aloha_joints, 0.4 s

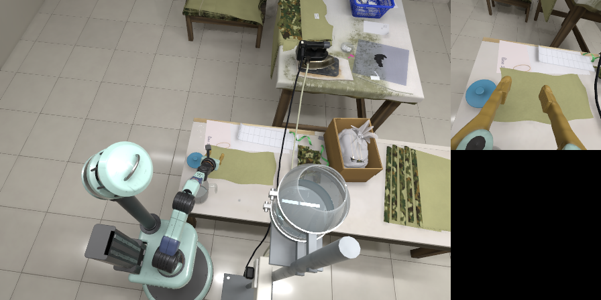R joints -78 57 74 90 1 89, 166 532 180, 14 75 -65, 98 -18 0, 52. Torso joints 538. Camera 284 -98 1486, -5 45 -89, 99 13 1
[-1.368, 0.987, 1.291, 1.579, 0.015, 1.553, 0.52, 0.538]

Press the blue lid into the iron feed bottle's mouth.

[-1.716, 1.078, 1.151, 1.523, -0.459, 1.901, 0.52, 0.538]
